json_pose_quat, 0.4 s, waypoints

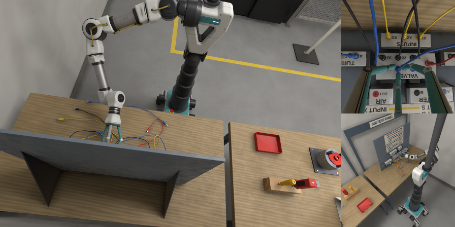R 677 -401 960, 96 6 -28, 9 87 48, 17, tips 0 -14 200, 11 8 198, -15 9 199. Base. Camera 907 -191 1964, -45 7 -89, -10 99 13
{"arm": {"position": [0.677, -0.401, 0.960], "rotation": [0.574, 0.184, 0.779, 0.173], "gripper": 0.017, "thumb": [0.000, -0.014, 0.200], "index": [0.011, 0.008, 0.198], "middle": [-0.015, 0.009, 0.199]}, "base": [0.000, 0.000, 0.000]}

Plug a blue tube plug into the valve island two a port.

{"arm": {"position": [0.672, -0.402, 0.957], "gripper": 0.019, "thumb": [0.000, -0.017, 0.199], "index": [0.013, 0.008, 0.199], "middle": [-0.014, 0.008, 0.199]}}
